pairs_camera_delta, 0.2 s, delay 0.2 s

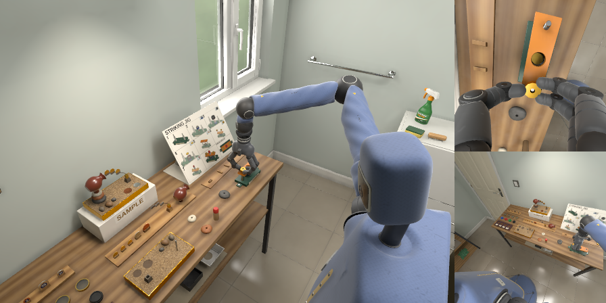R 75 94 1456, -1 81 59, 89 27 -36, 16, tips 0 -19 158, 15 19 160, -15 20 159. Base. Camera 995, 0 -82 -58

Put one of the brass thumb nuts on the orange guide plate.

position x=+2 y=-1 z=+2 rotation rx=-0.5 ry=+37.4 rz=+26.3 grip=-15 thumb thumb_x=+0 thumb_y=+9 thumb_z=-5 index index_x=+0 index_y=-9 index_z=-4 middle middle_x=+0 middle_y=-9 middle_z=-4 | base forward=+0 left=+0 turn_left=+0.0
